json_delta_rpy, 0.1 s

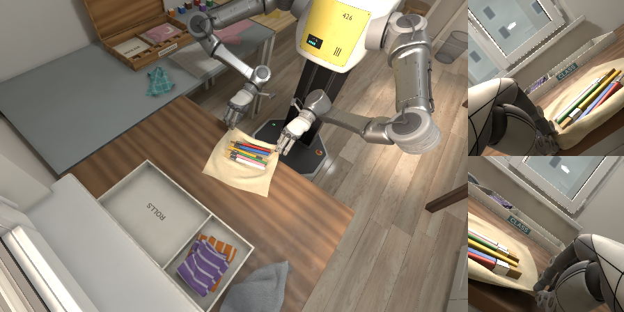R 552 -123 37, 46 0 -89, 89 0 46, 0, tips 18 48 132, 26 59 135, 6 58 134, -12 54 131. L 525 97 37, 46 0 -89, -89 0 -46, 0, tips 17 -42 136, 25 -54 136, 7 -52 136, -12 -51 131. Base. Camera 1082 261 774, -46 -31 -83, -63 77 6

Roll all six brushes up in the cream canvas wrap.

{"right": {"position": {"x": -4.1, "y": 0.0, "z": -2.1}, "rotation": {"roll": 0.1, "pitch": -2.1, "yaw": 0.0}}, "left": {"position": {"x": -1.9, "y": -1.4, "z": -2.8}, "rotation": {"roll": -0.4, "pitch": -1.8, "yaw": 0.0}}}
